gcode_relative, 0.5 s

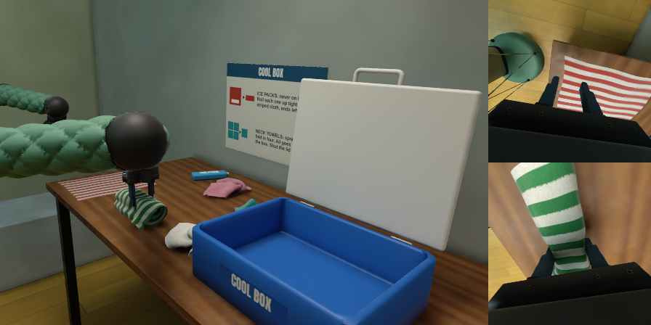R 603 -317 53, 0 0 -100, 99 -15 0, 54. L 564 176 112, 0 0 -100, 99 -16 0, 41. Camera -76 -1317 525, 74 61 -27, 64 -77 3

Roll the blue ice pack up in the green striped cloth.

T1 G91 G1 X-23.5 Y3.4 Z-11.3 A0.0 B0.0 C0.0 S44.3
